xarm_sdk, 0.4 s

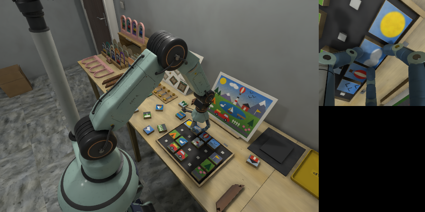R 491 -1 46, 0 0 -100, 100 10 0, 43, tips 0 -26 146, 28 14 147, -28 14 146. Base. Camera 0 -418 805, 36 63 -69, 85 -53 -4
arm.set_servo_cartesian([490.9, -0.7, 46.2, 179.9, -0.1, 95.7])
arm.set_gripper_position(257)
arm.move_thumb(0.0, -26.1, 145.5)
arm.move_index(27.8, 13.8, 146.7)
arm.move_middle(-28.1, 13.6, 146.4)
base.move(0.0, 0.0, 0.0)

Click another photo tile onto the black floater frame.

arm.set_servo_cartesian([490.9, -1.2, 31.3, 179.8, -0.1, 95.7])
arm.set_gripper_position(159)
arm.move_thumb(0.0, -21.9, 144.3)
arm.move_index(15.5, 9.4, 142.9)
arm.move_middle(-15.1, 8.7, 142.2)
